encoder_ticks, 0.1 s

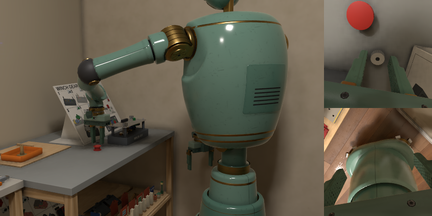R joints 4 2 -42 90 35 -107 76, 282 -39 683, 0 0 -100, 0 -100 0, 110. L joints 56 63 -75 90 96 -82 -2, 437 410 825, 0 0 -100, 80 60 0, 35. Torso joints 363. Base. Camera -1004 871 1202, 87 -47 -15, -48 -88 0
2099,2070,1565,3076,2441,833,2918,110,2688,2769,1192,3069,3142,1113,2023,35,363,0,0,2048

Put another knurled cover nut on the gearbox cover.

2099,2070,1565,3076,2441,833,2918,110,2696,2765,1165,3064,3127,1137,2023,0,363,0,0,2048
